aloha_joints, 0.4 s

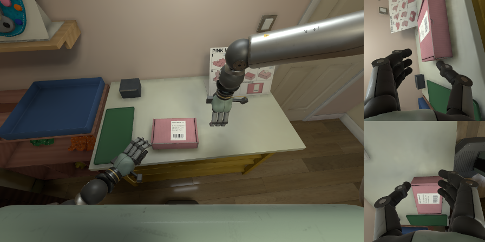R joints 114 29 -124 110 -61 7 -13, 515 -150 192, 9 0 -100, -100 -2 -9, 58, tips 0 -39 145, 23 37 147, 0 37 146, -23 37 146. L joints -10 69 -62 130 36 -7 31, 392 164 118, 80 -52 -31, -26 17 -95, 52, tips 0 36 145, 23 -34 147, 0 -34 147, -23 -34 147. Torso joints 794. Base. Head 0 55. Camera 126 1 710, 57 0 -82, 0 -100 0
[-0.175, 1.212, -1.085, 2.277, 0.629, -0.118, 0.543, 0.41, 0.000, 0.036, 0.145, 0.023, -0.034, 0.147, 0.000, -0.034, 0.147, -0.023, -0.034, 0.147, 1.988, 0.508, -2.167, 1.926, -1.066, 0.123, -0.225, 0.46, 0.000, -0.039, 0.145, 0.023, 0.037, 0.147, 0.000, 0.037, 0.146, -0.023, 0.037, 0.146, 0.794, 0.000, 0.000, 0.000, -0.002, 0.960]

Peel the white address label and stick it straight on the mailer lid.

done
